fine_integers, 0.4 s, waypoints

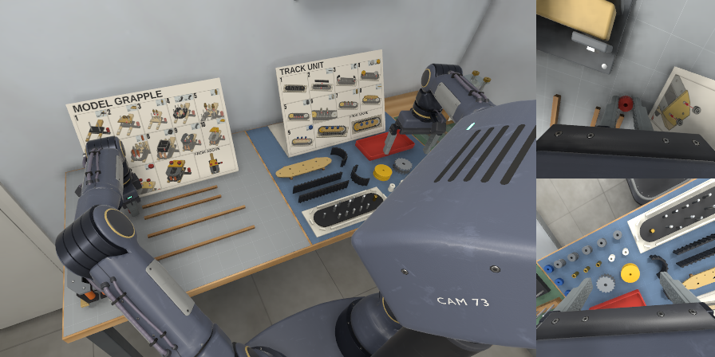R 410 -454 162, 0 0 -100, 34 94 0, 110. L 607 327 14, 0 0 -100, 97 25 0, 22. Base. Camera -43 204 749, 61 -29 -73, -39 -92 4
41030,-45355,16154,5465,30927,49,11000,60701,32711,1391,19178,24877,21,2185,0,0,0

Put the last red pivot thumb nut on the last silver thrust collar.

41040,-45371,16147,5464,30925,64,11000,56930,34210,8138,14205,28038,20,3,-7,-16,-2
